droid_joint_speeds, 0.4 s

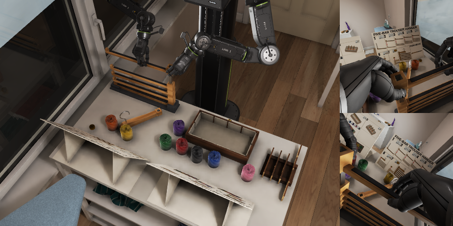R joints 69 60 -101 135 20 -67 96, 420 -149 267, 5 16 -99, 100 0 5, 11, tips 14 27 104, 20 50 105, 6 51 104, -9 36 47, -18 35 42. L joints 27 33 -58 127 16 -67 84, 418 -16 278, 0 -57 -82, -100 0 1, 23, tips 13 -20 104, 20 -56 105, 5 -56 105, -8 -34 54, -18 -33 48. Torso joints 938. Base. Camera 1435 551 1463, -53 -30 -79, -46 89 -4

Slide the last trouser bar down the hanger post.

[-0.07, -0.03, -0.02, -0.07, -0.09, 0.04, 0.03, 1.00, 0.000, 0.000, 0.000, 0.000, 0.000, 0.000, 0.000, 0.000, 0.000, 0.000, 0.000, 0.000, 0.000, 0.000, 0.000, -0.05, 0.00, -0.02, -0.07, -0.06, 0.09, -0.01, 0.89, 0.000, 0.000, 0.000, 0.000, 0.003, 0.000, 0.000, 0.003, -0.001, 0.000, 0.000, -0.006, 0.001, 0.000, -0.006, 0.000, 0.000, 0.000, 0.000]
